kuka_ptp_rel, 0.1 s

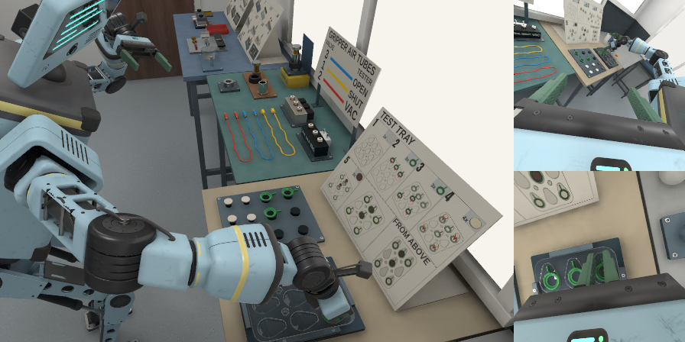R joints -27 110 36 68 -72 42 2, 583 -663 26, 48 -10 -87, -21 -98 0, 14. L joints 84 46 -14 138 -83 71 29, 396 112 297, 30 -89 -35, -84 -42 35, 110. Torso joints 329. Base. Camera 238 -961 735, 33 70 -63, 91 -42 0

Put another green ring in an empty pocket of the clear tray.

R: PTP_REL {A1 1.75, A2 0.19, A3 -0.83, A4 1.82, A5 -1.62, A6 0.49, A7 2.44}
